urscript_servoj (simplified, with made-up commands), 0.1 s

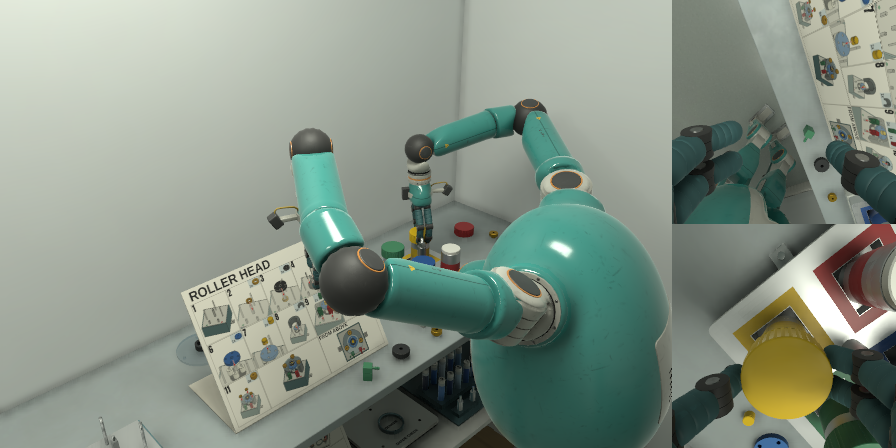R joints 98 86 -84 116 -77 82 104, 404 -301 137, -3 -1 -100, -58 81 1, 49, tips 0 -33 145, 12 33 146, -12 34 146. L joints 128 85 -83 109 -58 103 10, 376 266 342, 0 1 -100, 72 -69 0, 56, tips 0 37 145, 12 -36 146, -12 -36 146. Torso joints 471. Base. Camera -178 1151 979, 44 -77 -46, -88 -48 -4
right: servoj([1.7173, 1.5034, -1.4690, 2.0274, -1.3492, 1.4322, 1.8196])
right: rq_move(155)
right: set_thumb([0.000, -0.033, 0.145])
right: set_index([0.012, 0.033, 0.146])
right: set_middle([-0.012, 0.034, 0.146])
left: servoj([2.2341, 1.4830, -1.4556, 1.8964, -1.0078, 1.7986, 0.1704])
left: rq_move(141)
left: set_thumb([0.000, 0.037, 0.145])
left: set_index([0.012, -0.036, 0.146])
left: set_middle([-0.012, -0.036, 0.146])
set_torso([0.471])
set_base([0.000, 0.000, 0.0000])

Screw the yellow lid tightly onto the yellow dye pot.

right: servoj([1.7422, 1.5097, -1.5176, 2.0227, -1.3365, 1.3993, 2.3072])
right: rq_move(186)
right: set_thumb([0.000, -0.014, 0.140])
right: set_index([0.012, 0.017, 0.143])
right: set_middle([-0.012, 0.017, 0.143])
left: servoj([2.2282, 1.4797, -1.4588, 1.8937, -1.0098, 1.7951, 0.1678])
left: set_thumb([0.000, 0.038, 0.145])
set_torso([0.472])
set_base([0.000, 0.000, -0.0001])
